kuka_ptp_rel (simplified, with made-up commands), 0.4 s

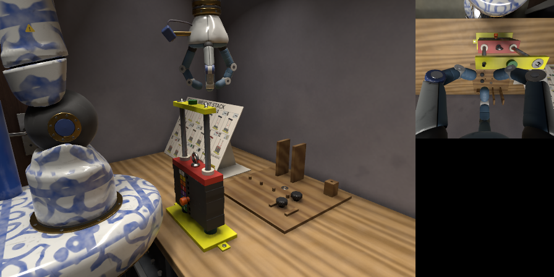R joints 3 -11 0 117 0 74 -62, 355 -13 371, 1 0 -100, 51 86 0, 34, tips 0 -25 133, 22 13 133, -22 12 133. Torso joints 578. Base. Camera 31 -518 431, 51 81 -28, 84 -54 -3

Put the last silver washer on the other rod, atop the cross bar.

PTP_REL {A1 -0.34, A2 5.62, A3 0.60, A4 -2.19, A5 0.04, A6 -3.44, A7 1.92}
GRIP(39.0)
SET_thumb({thumb_x 0.0, thumb_y -3.0, thumb_z 0.0})
SET_index({index_x 1.4, index_y 1.1, index_z -0.5})
SET_middle({middle_x -2.1, middle_y 1.2, middle_z 0.1})
